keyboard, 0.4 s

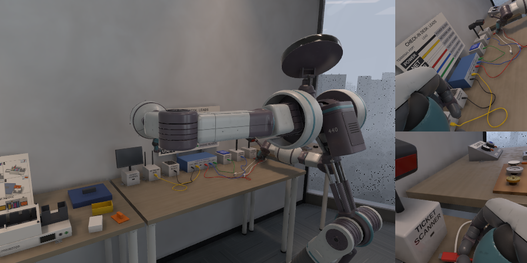R 506 622 2041, -42 78 46, 74 0 68, 0, tips 24 46 132, 28 67 134, 9 53 89. L -189 339 1271, 0 98 18, -30 17 -94, 9, tips 24 -38 133, 26 -80 135, 9 -54 93. Base. Camera 1425, 0 18 98, 100 0 0

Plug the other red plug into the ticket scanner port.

R> d2 r4 s1 thumb 0 1 0 index 0 -1 0 middle 0 0 -5
